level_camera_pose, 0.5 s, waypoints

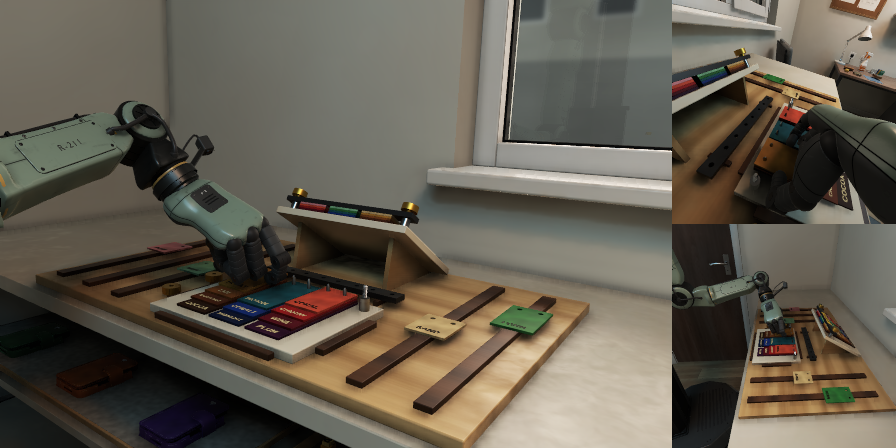R -111 238 765, 23 93 28, 80 -1 -60, 29, tips 22 23 130, 22 89 131, 8 54 78, -14 51 69. Camera 277, 0 20 98, 100 -3 0
R472560441523593528580499440029t500500500i500500500m500500500r500500500

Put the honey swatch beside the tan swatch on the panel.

R472559441523593529580499440030t500499501i500501501m500499502r500499500
